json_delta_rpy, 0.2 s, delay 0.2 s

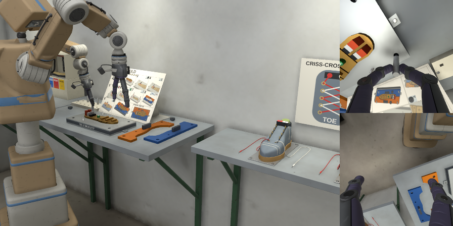R 327 -344 255, 0 0 -100, 0 100 0, 126, tips 0 -74 146, 0 74 147. L 389 305 86, 21 -2 -98, 11 99 0, 9, tips 0 13 146, 0 -13 146. Base. Camera -139 -1639 593, 45 85 -28, 88 -47 0

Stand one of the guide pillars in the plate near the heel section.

{"left": {"position": {"x": -0.5, "y": 0.9, "z": -4.6}, "rotation": {"roll": -0.6, "pitch": -0.1, "yaw": 0.0}, "grip": 0.00}}
